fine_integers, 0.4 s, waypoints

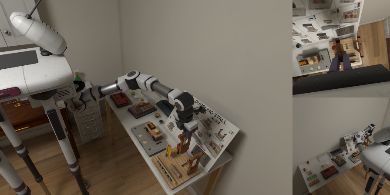R 653 -496 237, 25 -2 -97, -4 -100 1, 11. Base. Camera 156 -895 862, 44 70 -56, 85 -53 1
65309,-49580,23709,31033,-632,3954,1100,0,0,0

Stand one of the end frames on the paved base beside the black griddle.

64303,-34994,27467,31070,-613,3910,35,4,5,0
